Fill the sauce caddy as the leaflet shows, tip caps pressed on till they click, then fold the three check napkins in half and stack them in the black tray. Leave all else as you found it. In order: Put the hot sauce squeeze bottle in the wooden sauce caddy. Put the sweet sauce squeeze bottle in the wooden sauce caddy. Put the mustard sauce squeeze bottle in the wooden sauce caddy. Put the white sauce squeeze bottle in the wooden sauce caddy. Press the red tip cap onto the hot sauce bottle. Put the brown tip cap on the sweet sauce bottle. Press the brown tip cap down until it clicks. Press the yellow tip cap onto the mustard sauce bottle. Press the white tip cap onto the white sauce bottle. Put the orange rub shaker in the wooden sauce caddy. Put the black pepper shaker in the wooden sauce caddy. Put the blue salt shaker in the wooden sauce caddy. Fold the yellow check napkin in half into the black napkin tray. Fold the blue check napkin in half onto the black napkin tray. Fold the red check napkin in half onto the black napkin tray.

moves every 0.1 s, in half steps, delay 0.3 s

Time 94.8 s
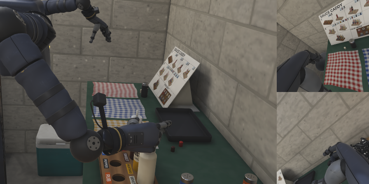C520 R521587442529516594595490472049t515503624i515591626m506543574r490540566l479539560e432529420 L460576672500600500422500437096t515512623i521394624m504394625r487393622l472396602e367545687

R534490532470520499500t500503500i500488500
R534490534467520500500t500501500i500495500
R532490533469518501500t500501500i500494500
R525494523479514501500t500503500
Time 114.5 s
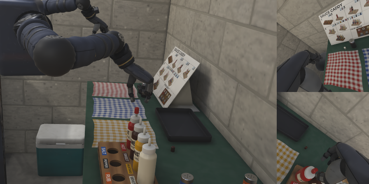C520 R514593503500600500600500505018t515524625i516571626m506544574r490540566l479539560e460543426 L460576672500600500422500437096t515512623i521394624m504394625r487393622l472396602e367544687

R565498531500534500500
R563502530498534499500
R559520526500532500500
R555538521500528500500
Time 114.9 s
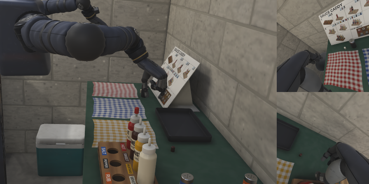C520 R527591510500600500598500482018t515524625i516571626m506544574r490540566l479539560e476534437 L460576672500600500422500437096t515512623i521394624m504394625r487393622l472396602e367544687

R549558516500524500500
R544572512500522497500
R538582510500522497500
R532586508500520500500
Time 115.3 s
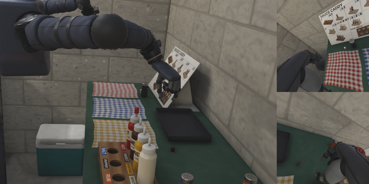C520 R540595515499600500591501459018t515524625i516571626m506544574r490540566l479539560e489531451 L460576672500600500422500437096t515512623i521394624m504394625r487393622l472396602e367545687

R525588504500512500500e525530540
R516588502501506498500
R507580501
R503570500
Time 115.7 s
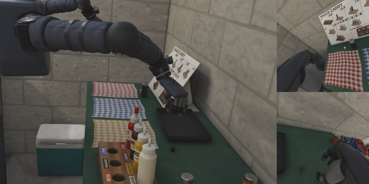C520 R549612518499600500584500445018t515524625i516571626m506544574r490540566l479539560e497537462 L460576672500600500422500437096t515512623i521394624m504394625r487393622l472396602e367545687

R500556500
R499546502
R498532499
R498522499
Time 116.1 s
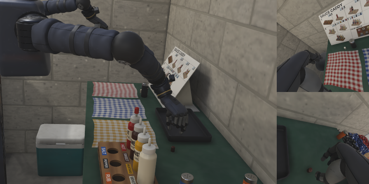C520 R551630518500600500582500443018t515524625i516571626m506544574r490540566l479539560e500544467 L460576672500600500422500437096t515512623i521394624m504394625r487393622l472396602e367545687

R500510500
hold
hold
hold
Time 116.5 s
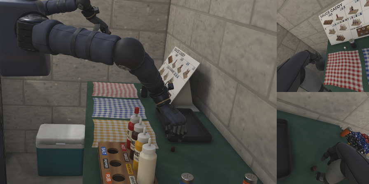C520 R551637518500600500582500443018t515524625i516571626m506544574r490540566l479539560e501548469 L460576672500600500422500437096t515512623i521394624m504394625r487393622l472396602e367545687

hold
R498506499t500501500i499498500
R498514499
R500522500
R500526500
R498528499
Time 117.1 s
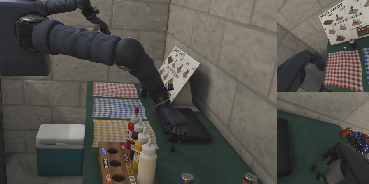C520 R551638518500600500582500443018t515524625i515570626m506544574r490540566l479539560e501548469 L460576672500600500422500437096t515512623i521394624m504394625r487393622l472396602e367545687

R500526500
R500522500
R500518500
R500512500
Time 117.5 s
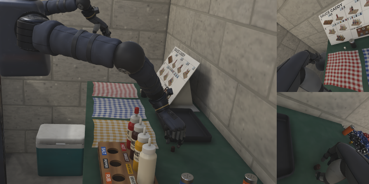C520 R551643518500600500582500443017t515525625i515569626m506544574r490540566l479539560e501551471 L460576672500600500422500437096t515512623i521394624m504394625r487393622l472396602e367545687

R500508500
hold
hold
hold
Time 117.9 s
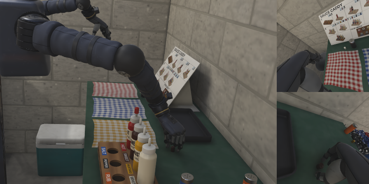C520 R551647518500600500582500443017t515525625i515569626m506544574r490540566l479539560e501553472 L460576672500600500422500437096t515512623i521394624m504394625r487393622l472396602e367545687

hold
Rt500505500i501493500
Rt500506500
Rt500506500i501492500
Rt500505500i501493500
Rt500505500i501493500
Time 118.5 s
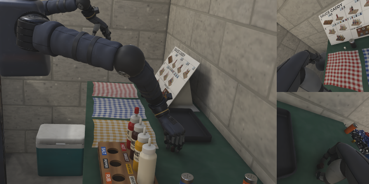C520 R551648518500600500582500443012t515527625i515565626m506544574r490540566l479539560e501554472 L460576672500600500422500437096t515512623i521394624m504394625r487393622l472396602e367545687

Rt500502499i500496499
Rt501508497i501491496m500500499r500500499l500501499
Rt501514495i502485494m500500497r500500497l500500497
Rt502519494i503482493l501500497
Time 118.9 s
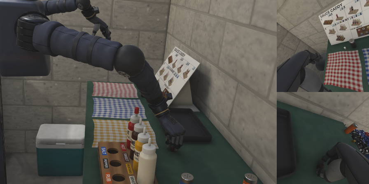C520 R551648518500600500582500443005t515532625i516559627m506544574r490540566l479539560e501554472 L460576672500600500422500437096t515512623i521394624m504394625r487393622l472396602e367545687

Rt501518494m500500497r500500497l501500497
Rm500500497r500500497l501500497
Rm500500497r500500497
Rm500500497r500500497l500500498
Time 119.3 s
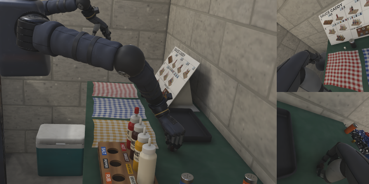C520 R551648518500600500582500443003t516533624i516557626m506544571r490540564l479539557e501554472 L460576672500600500422500437096t515512623i521394624m504394625r487393622l472396602e367545687

hold
Rm500500497r500501497l500501498
hold
R500494500m500500497l500501498
R498484499r499501499
